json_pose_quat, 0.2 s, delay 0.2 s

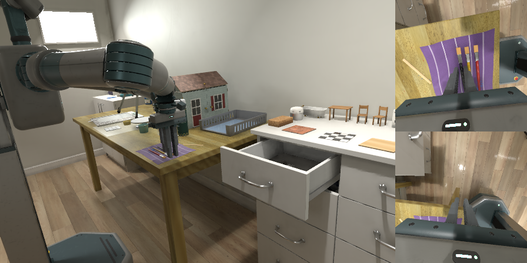R 420 -407 148, 0 0 -100, -100 1 0, 15. L 509 -202 95, 0 -1 -100, -100 1 0, 16. Base. Camera -23 -1204 484, 56 78 -27, 79 -60 -9
{"right": {"position": [0.420, -0.407, 0.148], "rotation": [0.001, -0.703, 0.712, 0.001], "gripper": 0.015}, "left": {"position": [0.509, -0.202, 0.095], "rotation": [0.003, 0.702, -0.712, 0.003], "gripper": 0.016}, "base": [0.000, 0.000, 0.000]}

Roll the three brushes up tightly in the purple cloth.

{"right": {"rotation": [0.000, -0.703, 0.712, 0.000]}, "left": {"position": [0.502, -0.197, 0.116], "rotation": [0.002, 0.702, -0.712, 0.003]}}
